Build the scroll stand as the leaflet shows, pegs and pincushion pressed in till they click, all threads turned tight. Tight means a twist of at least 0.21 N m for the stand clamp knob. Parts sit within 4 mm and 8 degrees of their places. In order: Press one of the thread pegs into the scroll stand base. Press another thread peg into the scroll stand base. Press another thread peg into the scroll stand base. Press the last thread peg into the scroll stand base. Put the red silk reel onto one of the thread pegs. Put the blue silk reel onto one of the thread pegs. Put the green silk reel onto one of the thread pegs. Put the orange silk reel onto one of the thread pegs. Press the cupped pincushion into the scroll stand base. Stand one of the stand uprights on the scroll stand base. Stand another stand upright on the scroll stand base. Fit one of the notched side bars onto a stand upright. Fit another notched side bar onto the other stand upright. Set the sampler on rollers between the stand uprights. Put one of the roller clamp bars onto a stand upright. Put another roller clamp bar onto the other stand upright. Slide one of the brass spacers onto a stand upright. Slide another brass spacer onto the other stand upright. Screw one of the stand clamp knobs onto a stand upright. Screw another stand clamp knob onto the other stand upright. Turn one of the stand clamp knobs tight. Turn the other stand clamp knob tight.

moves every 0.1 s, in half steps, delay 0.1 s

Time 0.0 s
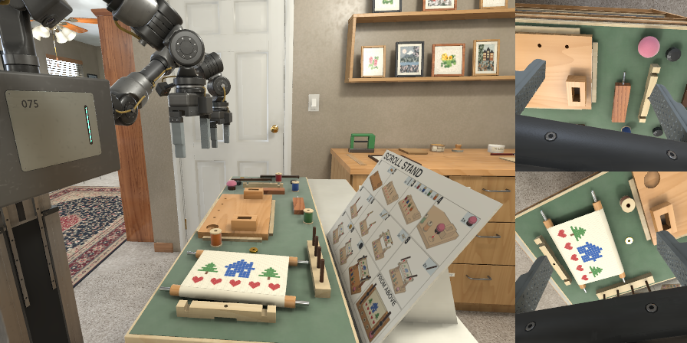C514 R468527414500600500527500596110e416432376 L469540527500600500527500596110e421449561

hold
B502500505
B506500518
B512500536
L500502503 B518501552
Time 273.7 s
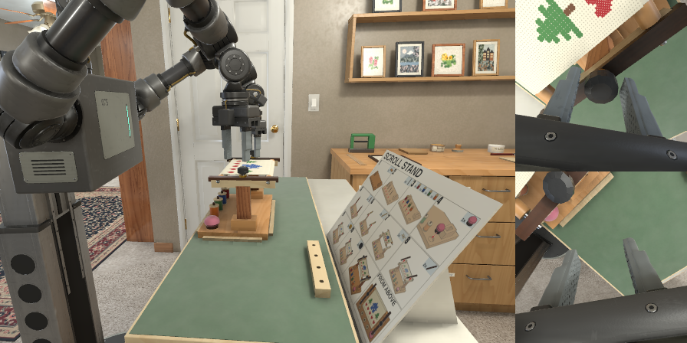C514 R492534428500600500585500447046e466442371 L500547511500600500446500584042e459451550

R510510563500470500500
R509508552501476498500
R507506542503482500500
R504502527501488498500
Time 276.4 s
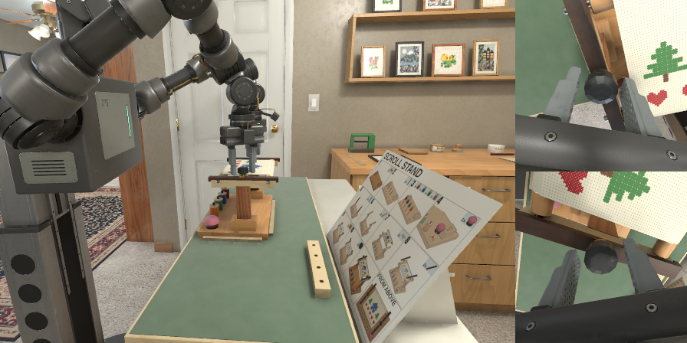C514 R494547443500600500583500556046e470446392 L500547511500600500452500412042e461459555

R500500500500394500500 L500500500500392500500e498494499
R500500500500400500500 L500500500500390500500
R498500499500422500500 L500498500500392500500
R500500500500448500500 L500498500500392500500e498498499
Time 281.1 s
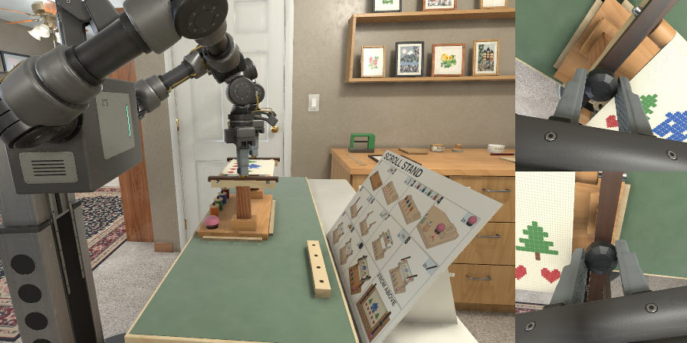C514 R494547443501600500517500402031e477455387 L500547511500600499523499403030e459454553

R500500500500608500500 L500500500501608498500
R500500500500610500500 L500500500500608500500e501500498
R500500500500610500500 L500500500500610500500
R500500500500610500500e503504500 L500500500500610500500
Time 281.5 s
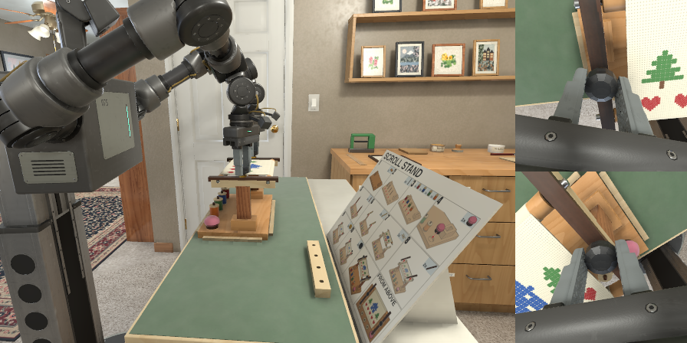C514 R494547443501600500442500418031e479458386 L500547511499600500448499414030e459454552

R500500500500608500500e496494502 L500500500501610498500e498496496
R498500499500610500500 L500500500501610498500e502508504
R500500500500610500500e500500500 L500500500500608500500
R500500500500610500500e497494503 L502500501500608500500
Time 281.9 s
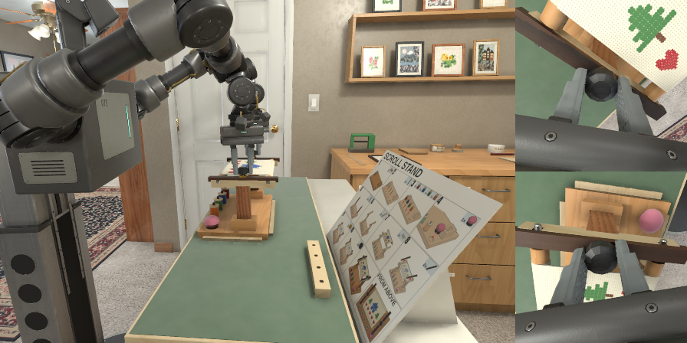C514 R494547443500600500401500483031e479459386 L500547511500600500403500477030e459454552

R500500500500608500500 L500500500500610500500e500502503
R498500499500610500500e504508495 L500500500500610500500
R500500500500608500500e498498499 L500500500500608500500
R500500500500602500500 L500500500500602500500
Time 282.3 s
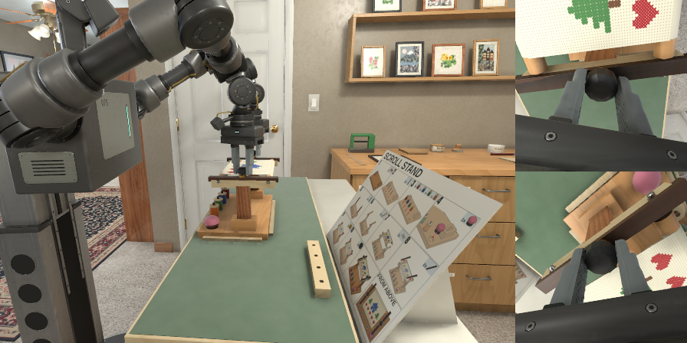C514 R494547443500600500418500558031e479459386 L500547511499600500415499552030e459453552

R498500499500580500500 L500500500500580500500
R500500500500554500500e503504500 L500500500500554500500
R500500500500528500500 L500500500500528500500
hold
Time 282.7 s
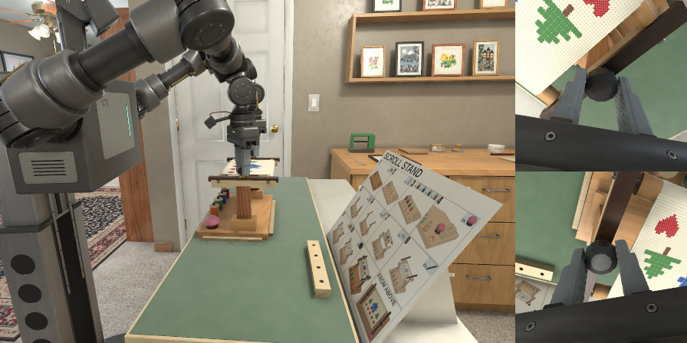C514 R494547443500600500457500590031e479460386 L500547511500600500451500587030e458451550

hold
hold
R500500500500500500510 L500500500500500500510
hold
hold
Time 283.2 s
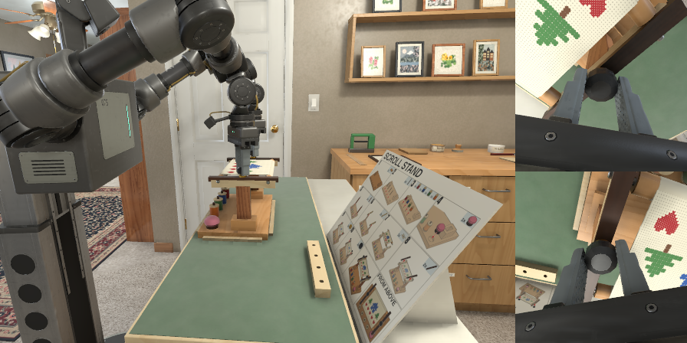C514 R494547443500600500459500591032e479460386 L500547511500600500453500588030e458451550

hold
R500500500500490500500 L500500500500490500500
R500500500500474500500 L500500500500476500500
R500500500500450500500 L500500500500450500500
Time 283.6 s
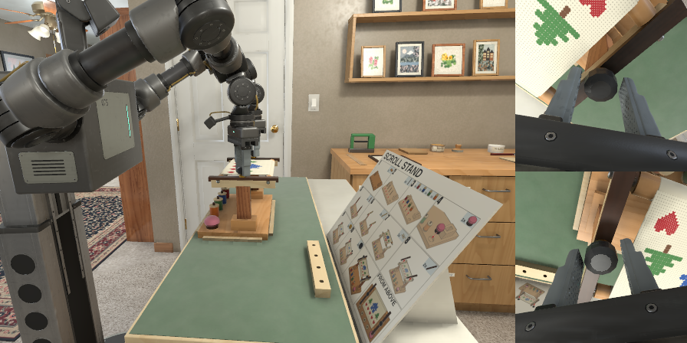C514 R494547443500600500457500590041e479460386 L500547511500600500451500587040e458451551

R500500500500422500500 L500500500500422500500
R500500500500402500500e489480507 L498498499500402500500
R498498499500394500500 L498500499500394500500
R498498499498392499500 L500500500500392500500
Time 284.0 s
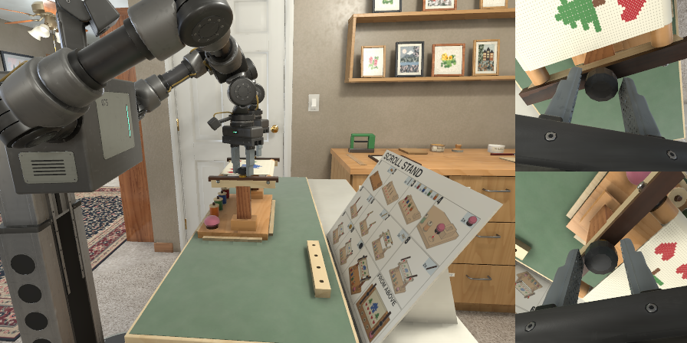C514 R494547444500600500418500557041e478458387 L500547511500600500415500552040e459454552

R500500500498392499500 L500500500500392500500
R500500500500390500500e488480508 L500500500501390498500
R500500500500392500500 L500500500501392498500
R498500499500392500500 L498498499500392500500e503510505
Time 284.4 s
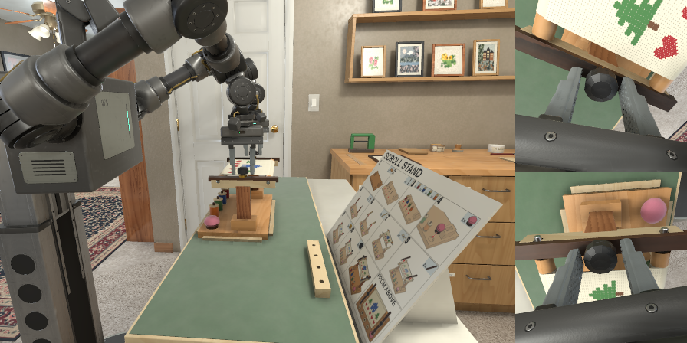C514 R494547444500600500401500483041e476454388 L500547511500600500403500476040e461457554

R498498499500390500500 L498500499500390500500
R500498500500390500500e487480510 L500500500500390500500
R502500501500392500500 L500500500500392500500e500500500
R500500500500392500500 L500500500500392500500e498492496
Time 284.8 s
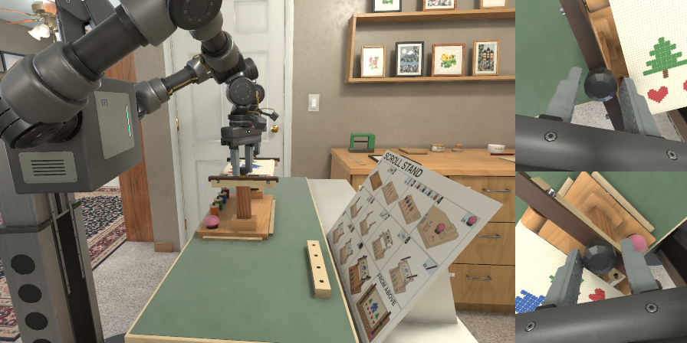C514 R494547443500600500443500418041e474450390 L500547511500600500448500415040e462460556

R498500499500392500500 L500500500500392500500
R498498499500390500500 L500498497500390500500
R500500500500392500500e485484511 L500500500500392500500e497496497
R502500501500390500500 L500500500500390500500
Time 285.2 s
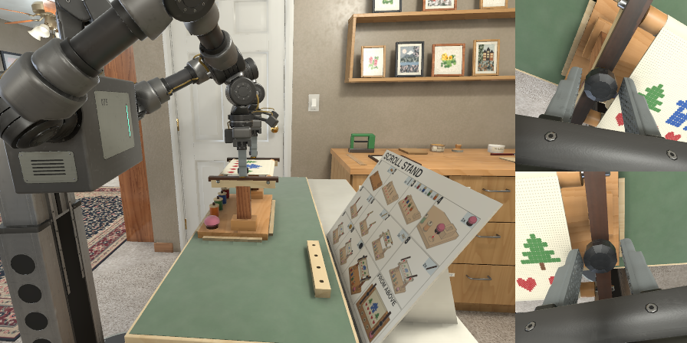C514 R494547443500600500517500401041e471447392 L500547511499600499523500403040e462461556

R500500500500392500500 L499498502500390500500
R498498499500390500500e497496500 L500498500500390500500e500496497
R500498500500390500500 L500502500502390501500
R500500500500392500500e503502497 L501500498502392501500e501498498
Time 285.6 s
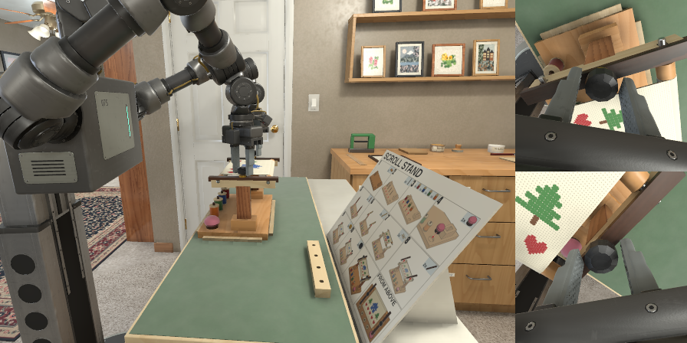C514 R494547444500600500582500442041e469444394 L500547511500600499586500448040e461460556

R500500500500392500500 L500500497500392500500e500500500
R500500500500392500500 L499500502501392498500e497492497
R500500500500390500500e501502498 L499500502500392500500
R497500500500390500500 L500498500500392500500
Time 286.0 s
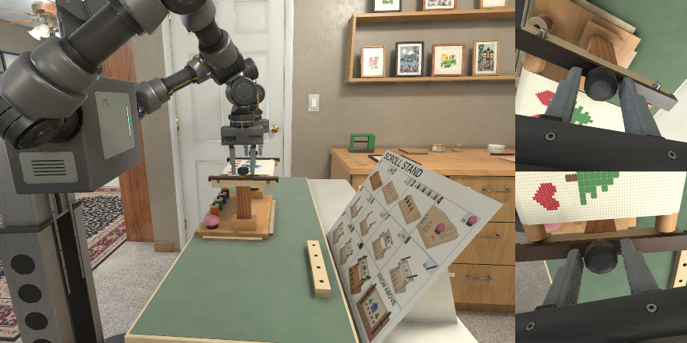C514 R494547443500600500599500516041e468443394 L500547511500600500597500523040e461459556

R500500500500390500500e507506495 L501500498500390500500e498498499
R501500498500394500500 L500500500500392500500e497490495
R498500499499394502500 L498498499500394500500
R498498499500408500500 L498498499500408500500
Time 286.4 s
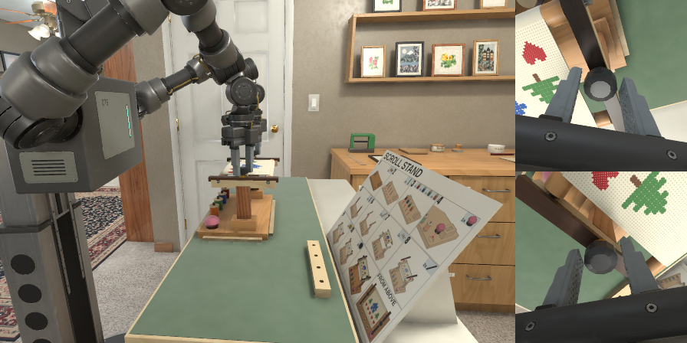C514 R494547444500600501558499581041e469444394 L500547511500600500553500585040e461459555

R499498502500432500500 L499500502500432500500
R500500500500462500500 L500502500500460500500
R500500500500484500500 L500500500
R501500498
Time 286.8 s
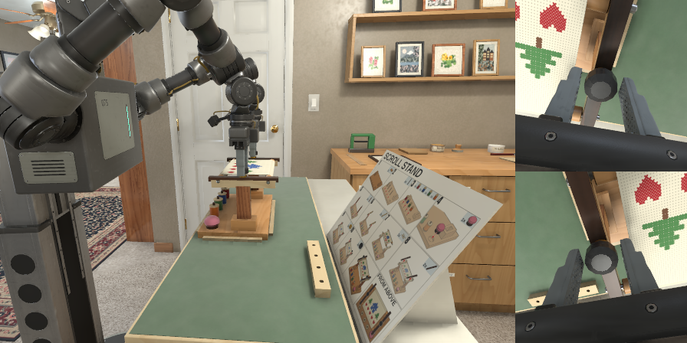C514 R494547444500600500511500599041e467442395 L500547511500600500504500600040e462462556

hold
R500500500500500500460 L500500500500500500460
L500500500
hold
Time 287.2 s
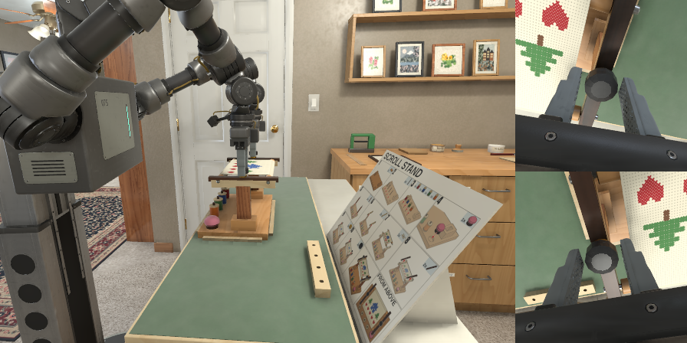C514 R494547443500600500509500600041e467442395 L500547511500600500503500600040e462462556

hold
hold
hold
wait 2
R500500500500518500500 L500500500500516500500e497492497
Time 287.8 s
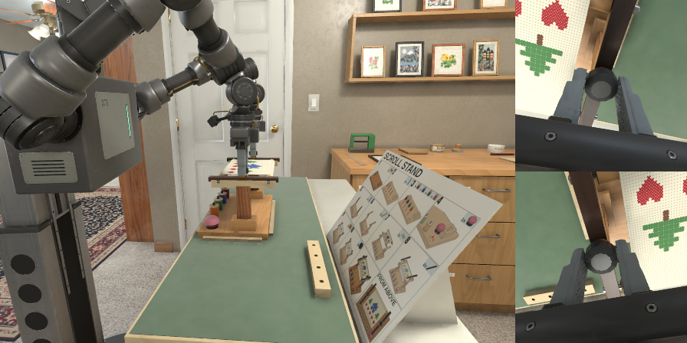C514 R494547443500600500509500600031e467442395 L500547511500600500503500600031e462462556

R500500500500538500500 L500500500500538500500
R498500499500566500500 L500500500500566500500
R500500500500592500500 L500500500500590500500
R500500500500604500500 L500500500500604500500e494484495
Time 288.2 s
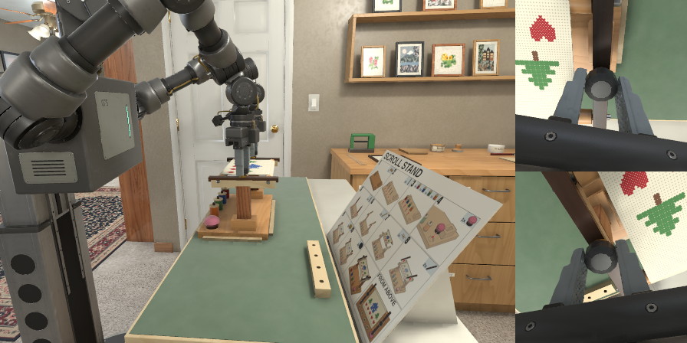C514 R494547443500600500543500590031e468443394 L500547511500600500536500593031e462460556

R500500500500608500500 L500500500500608500500
R498500499500610500500 L498500499500610500500
R500500500500610500500 L498500499500610500500e495484491
R500500500500608500500 L500500500500608500500
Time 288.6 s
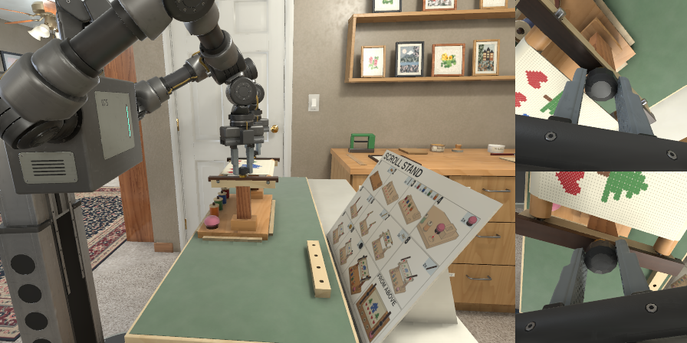C514 R494547443500600500594500534031e471447391 L500547511500600500591500541031e461458555

R498500499500610500500 L500500500499608502500
R498500499500610500500e511514491 L500500500499608502500e495484488
R500500500500610500500 L500500500500610500500e498490493
R500500500500608500500 L497500500500610500500
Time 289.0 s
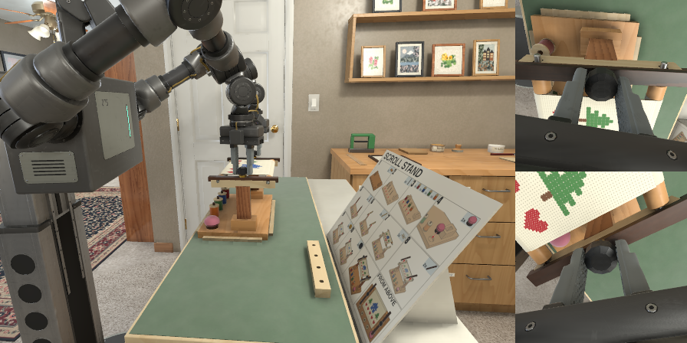C514 R494547443500600500591500458031e474451389 L500547511500600499594500465031e459454553

R500500500500608500500 L499500502500608500500
R500500500500610500500 L500500500500608500500e499498494
R500500500500610500500 L500500500502608501500e504508501
R500500500500610500500 L500500500503610500500
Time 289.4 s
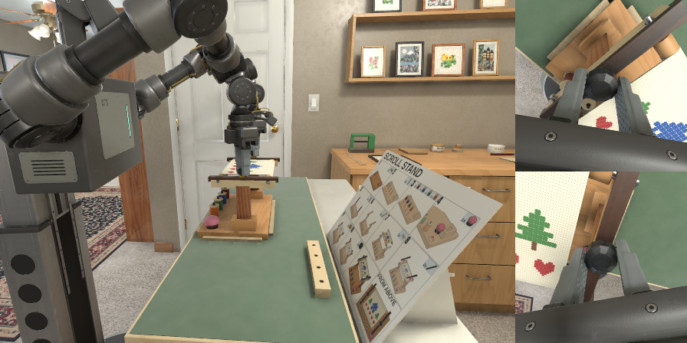C514 R494547443500600500534500406031e476454387 L500547511500600499542500409031e459453552

R500500500500608500500e508514496 L499500502500608500500
R500500500500608500500 L499500502500608500500e500502500
R498500499500610500500 L500500500501610498500
R500500500500610500500e506510499 L500500500500608500500
